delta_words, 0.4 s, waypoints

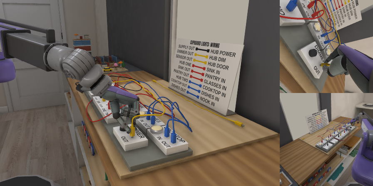R -33 292 587, 22 91 -35, 85 0 53, 0, tips 13 42 122, 16 63 122, 7 33 71, -8 29 64, -17 30 57. Base. Camera 1212, 0 30 95, 100 1 0

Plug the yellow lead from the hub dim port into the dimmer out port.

R left 1 down 9 near 2 tipaway 0 open 1t505522490i503479494m500500500r500500499l501501501 B500500500
